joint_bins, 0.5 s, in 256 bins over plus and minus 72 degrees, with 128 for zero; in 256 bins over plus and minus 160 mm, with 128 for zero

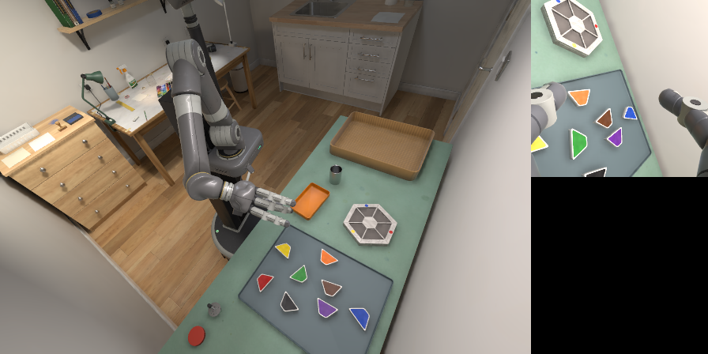R joints 74 8 10 127 51 78 -111, 463 -282 310, 84 29 -46, 55 -49 68, 92, tips 0 -65 176, 30 125 157, 0 50 178, -30 125 157. Torso joints 721. Base. Camera 693 -658 987, -38 53 -76, 89 42 -15

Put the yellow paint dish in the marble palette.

122 126 130 127 118 103 111 108 128 139 128 128 128 128 128 123 128 128 128 128 128 128 128 128
